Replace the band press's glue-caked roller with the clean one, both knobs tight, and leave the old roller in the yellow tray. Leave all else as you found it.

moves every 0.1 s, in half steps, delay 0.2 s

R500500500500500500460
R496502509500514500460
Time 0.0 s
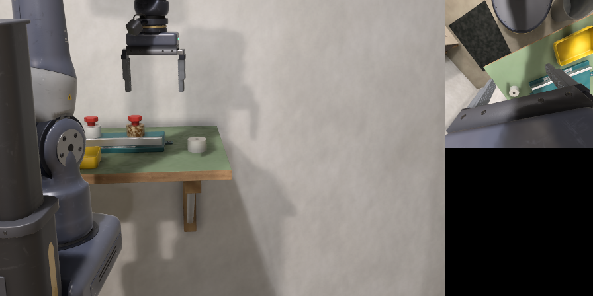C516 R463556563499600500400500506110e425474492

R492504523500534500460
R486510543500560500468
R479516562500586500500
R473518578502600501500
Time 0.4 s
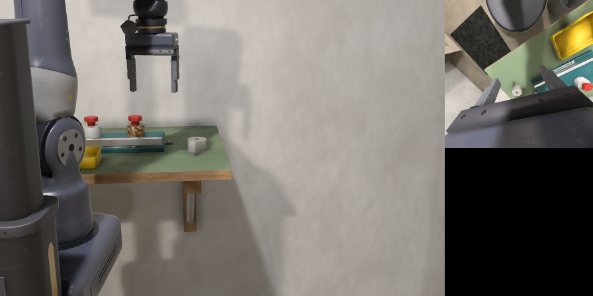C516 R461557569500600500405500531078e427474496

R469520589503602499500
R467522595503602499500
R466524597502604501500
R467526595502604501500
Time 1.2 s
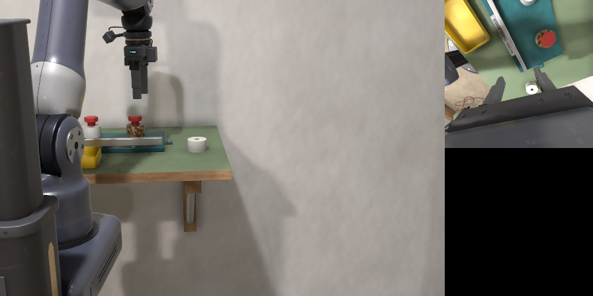C516 R447567609500600500528500596064e432484530

R476524575503604499500
R480522556503602499500
R487518539502604501500
R493510522502576501500
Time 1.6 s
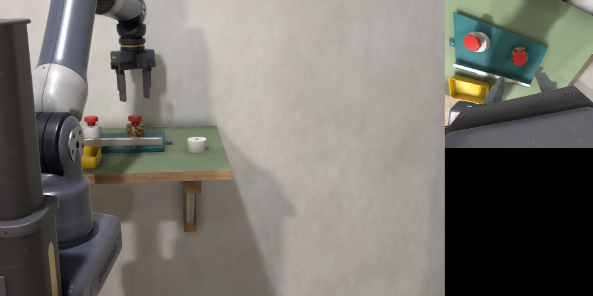C516 R441572625500600500587500548064e431493544

R498504506500534500500
hold
R499498497
R499498497502500501482
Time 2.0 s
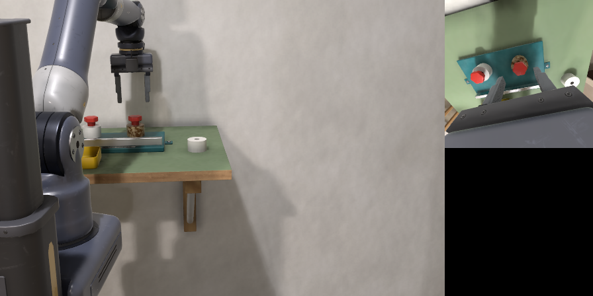C516 R440574628500600499599500516064e430496547

R501510498502502501500
R502526497500504500500
R502544497500504500500
R502554497500504500500
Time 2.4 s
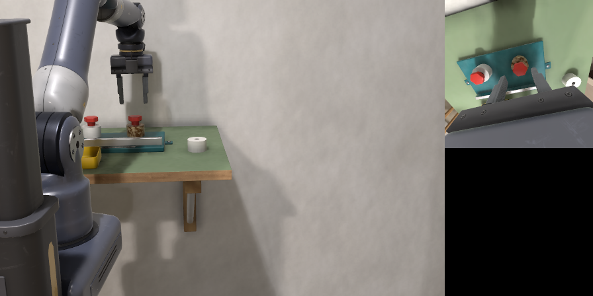C516 R440578628500600500599500514046e431496548

R502550497500504500500
R502536497500504500500
R501520498
hold
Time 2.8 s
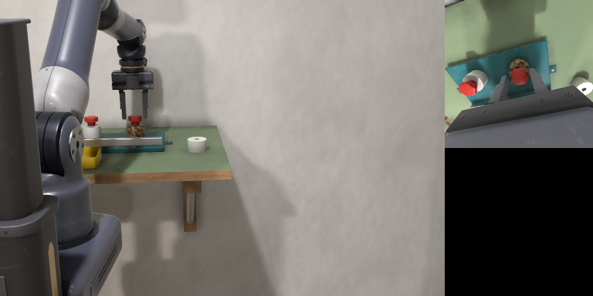C516 R441587628500600500599500511046e431498550

hold
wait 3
R500496496
hold
hold
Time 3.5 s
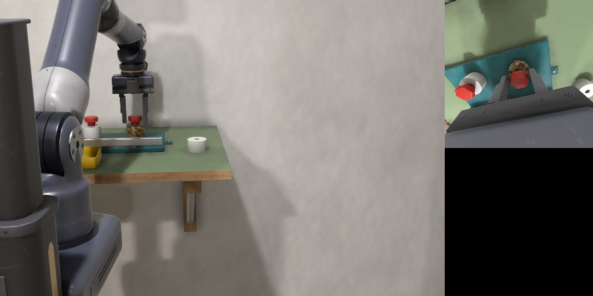C516 R441588628500600500599500511046e431498550

R501498498500500500460
R501498498501494498460
R501498498501482498460
R499498497500462500464
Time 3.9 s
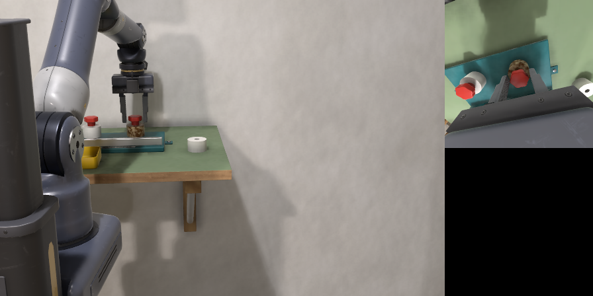C516 R441588628500600500599500511038e431498550

R501498498500442500500
R501498498500416500500
R501498498500396500500
R501498498500386500500
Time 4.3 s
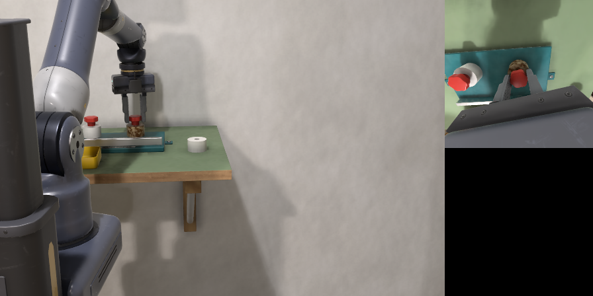C516 R441588628500600500590500543034e431498550

R501498498498388499500
R501498498498388499500
R501498498498388499500
R501498498498388499500
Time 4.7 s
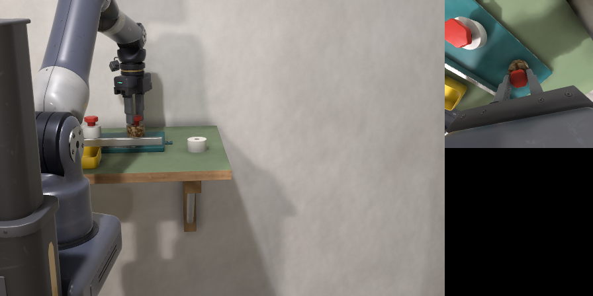C516 R441588628500600500528500596034e431498550

R501498498498386499500
R501498498499388497500
R501498498499386497500
R501498498499386497500
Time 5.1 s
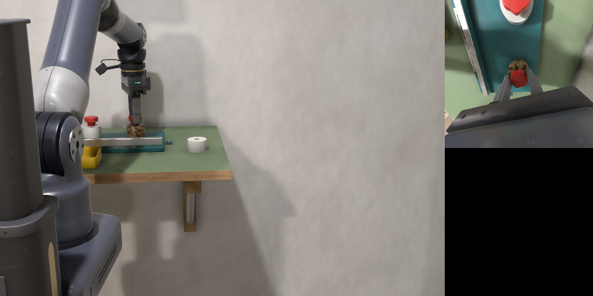C516 R441588628499600500447499585034e431498550

R501498498499386497500
R501498498499386497500
R501498498499388497500
R501498498499388497500
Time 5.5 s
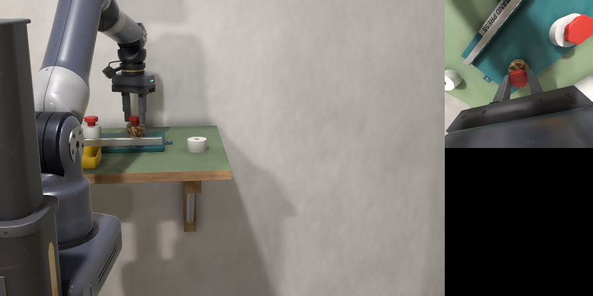C516 R441588628499600500401499516034e431498550

R500498500499386497500
R500498500501386498500
R500498500501388498500
R500498500502388497500
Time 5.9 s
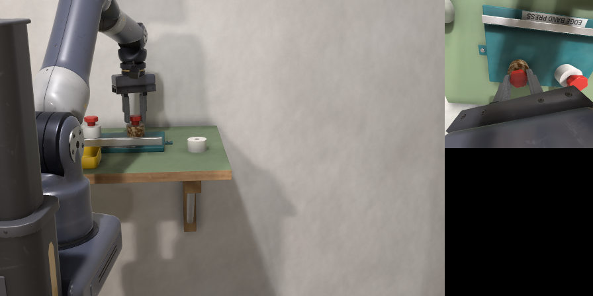C516 R441588628499600500430499428034e431498550

R500498500501388498500
R500500500501388498500
R500500500503388499500
R501500498503388499500
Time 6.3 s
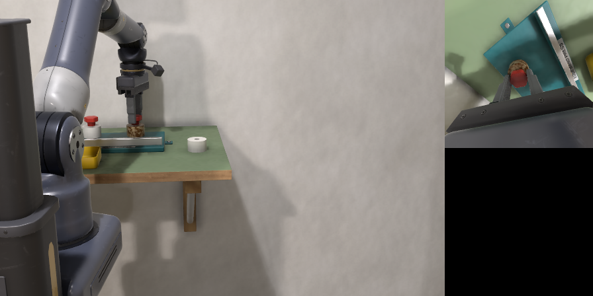C516 R441588628499600499497499400034e431498550

R499500497501388498500
R499500497501386498500
R499500497502396501500
R499500497500434500500
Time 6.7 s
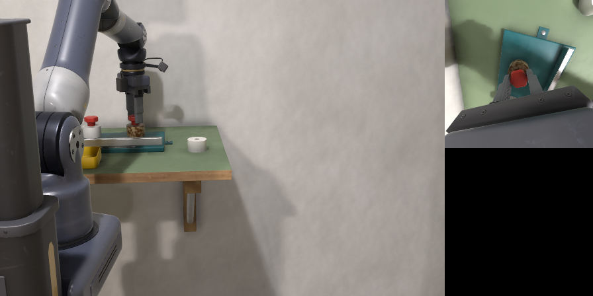C516 R441588628500600500573500431034e431498550

R499500497500476500500
hold
hold
R499500497502512501510
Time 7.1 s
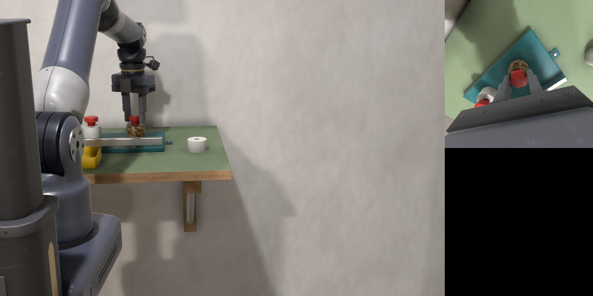C516 R441588628500600500594500465034e431498550

R499500497502530501509
R501498498500566500500
R501496498500600500500
R501498498502616501500
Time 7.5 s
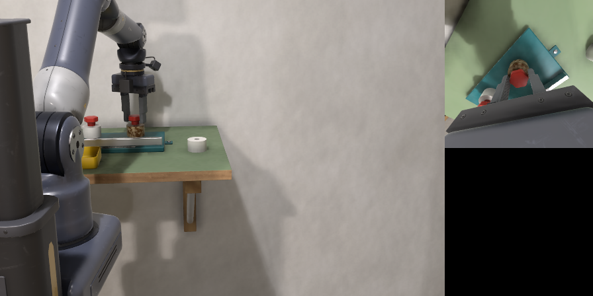C516 R441588628500600500587500451043e431498550

R501498498502616501500
R501498498500618500500
R501498498500616500500
R501498498502618501500
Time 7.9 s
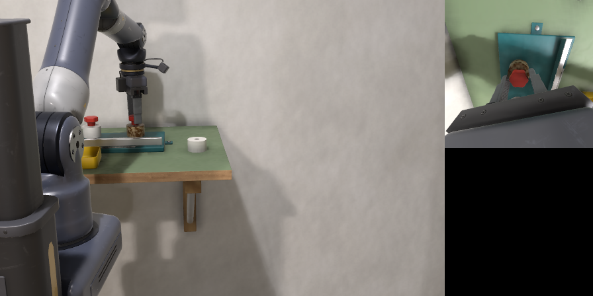C516 R441588628500600500520500402043e431498550

R501498498502618501500
R499498497500618500500
R499500497500618500500
R501500498502618501500
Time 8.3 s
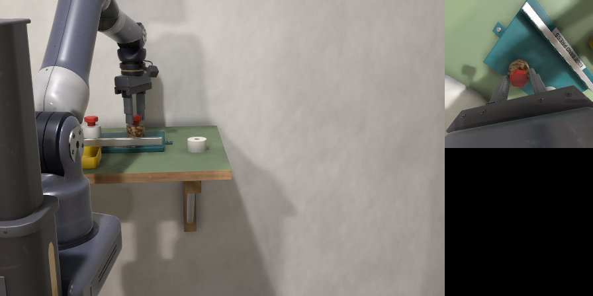C516 R441588628500600501437500422043e431498550

R501498498502616501500
R501498498502618501500
R498498499500618500500
R499498497499618502500
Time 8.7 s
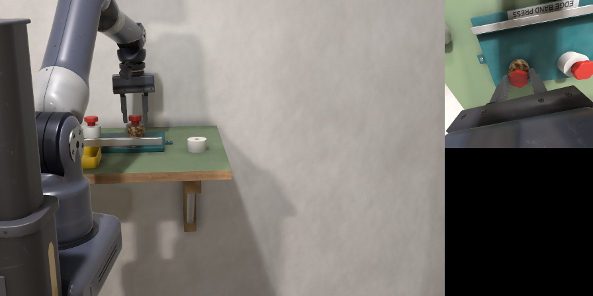C516 R441588628500600501400500499043e431498550

R501498498502618501500
R501498498502618501500
R499498497502618501500
R501500498502620501500
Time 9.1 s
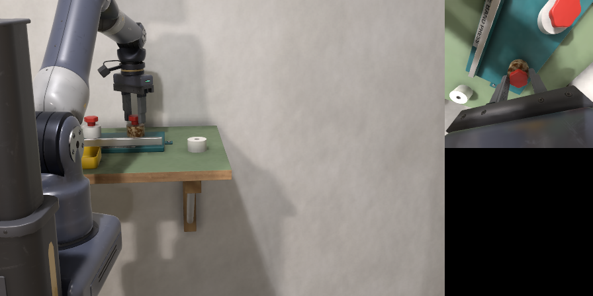C516 R441588628500600500436500577043e431498550

R501498498502618501500
R501498498500616500500
R501498498500608500500
R499500497502570501500
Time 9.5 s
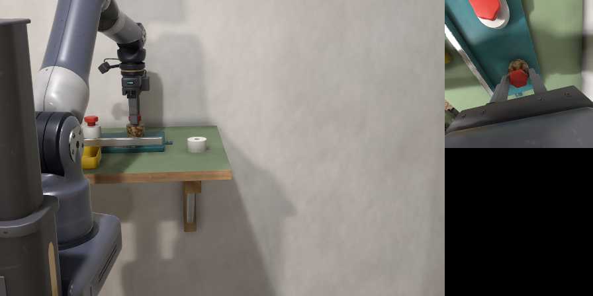C516 R441588628500600500530500596043e431498550

R499498497502524501500
R501498498500504500500
hold
R501498498500498500460
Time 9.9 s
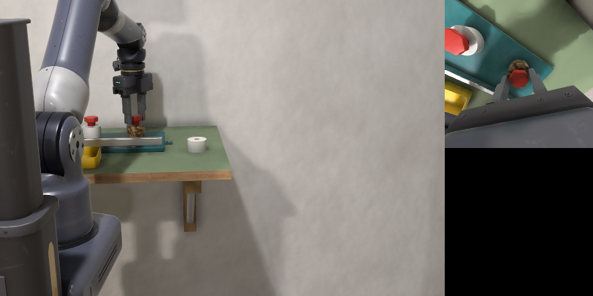C516 R441588628500600500558500582043e431498550

R499498497500488500460
R499498497500472500460
R501498498500436500465
R501498498500400500500
